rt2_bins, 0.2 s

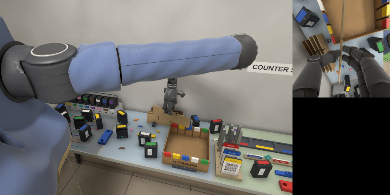R 625 -605 221, 1 0 -100, -83 56 -1, 0, tips 0 -11 176, 15 10 178, -15 10 178. Base. Camera -378 -494 923, 86 4 -51, 3 -100 -1

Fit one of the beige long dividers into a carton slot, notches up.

0 103 120 123 130 128 71 255 128 128 128 128 128 128 128 128 128 128 128 128
